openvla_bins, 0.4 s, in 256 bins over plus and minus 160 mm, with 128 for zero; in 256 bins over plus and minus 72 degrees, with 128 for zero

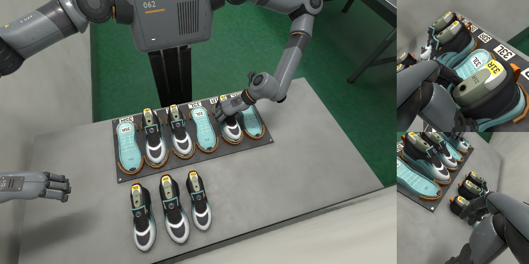R -416 159 549, -15 51 85, 97 -10 23, 73, tips 17 2 123, 28 91 125, 6 91 125, -17 91 121. L 123 -73 872, -2 43 90, 96 -23 13, 48, tips 17 -13 124, 26 -77 125, 6 -78 125, -15 -78 121. Base. Camera 796, 1 -49 -87

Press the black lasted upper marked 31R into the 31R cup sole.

128 128 128 128 128 128 193 128 128 128 128 128 128 128 128 128 128 128 128 128 130 132 128 128 128 129 125 158 135 130 112 131 128 118 130 128 123 129 128 128 128
